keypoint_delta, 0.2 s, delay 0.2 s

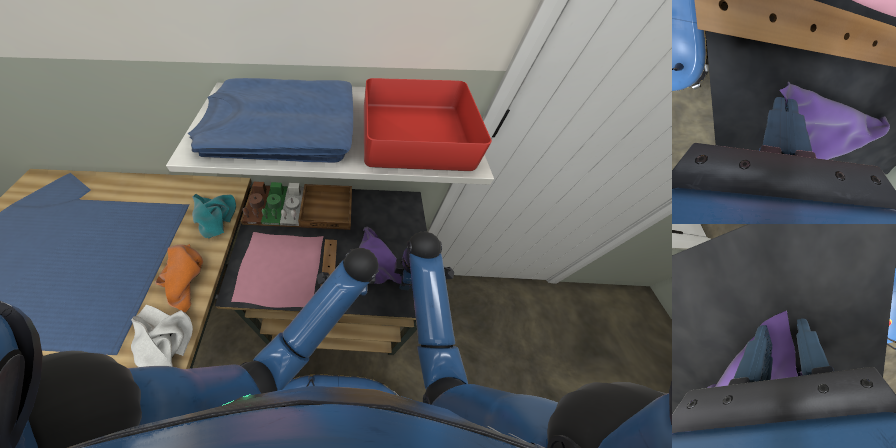R 213 781 344, 1 100 6, -16 6 -99, 31. L 56 743 322, 1 97 25, 5 -25 97, 2. Head 3 54. Camera 794, 0 81 58, 100 0 0

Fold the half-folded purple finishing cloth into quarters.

R500501501499501490502500508 L501500500499501496499499505 E501500
